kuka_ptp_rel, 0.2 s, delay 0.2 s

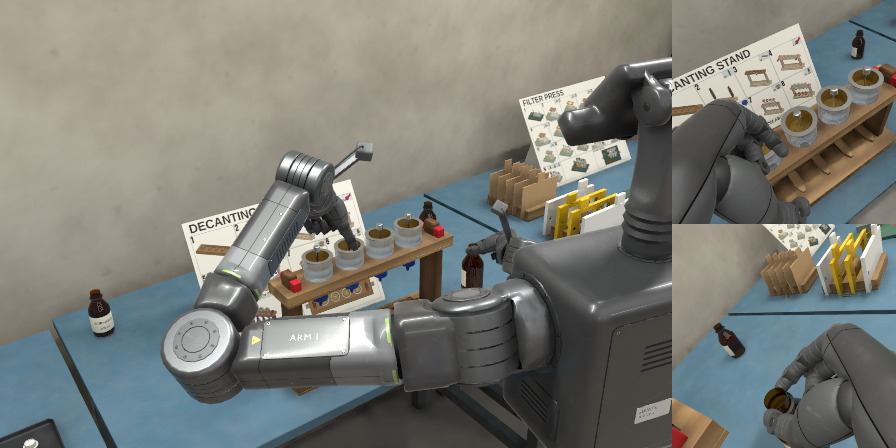R joints 42 25 -58 107 -15 -86 142, 571 -107 183, 78 38 -50, 43 -90 0, 8, tips 15 30 124, 15 61 125, 7 45 63, -11 42 56, -22 41 51. L joints 70 68 -44 120 82 -75 57, 440 233 347, 0 -42 -91, -100 0 0, 26, tips 15 -18 124, 15 -75 126, 6 -43 74, -10 -41 66, -22 -39 59. Torso joints 337. Base. Camera -563 572 910, 85 -27 -45, -33 -94 -4

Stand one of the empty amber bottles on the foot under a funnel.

R: PTP_REL {A1 -3.26, A2 -7.99, A3 -1.54, A4 -2.76, A5 -7.90, A6 -5.75, A7 0.21}
R: GRIP(0.0)
L: GRIP(26.1)
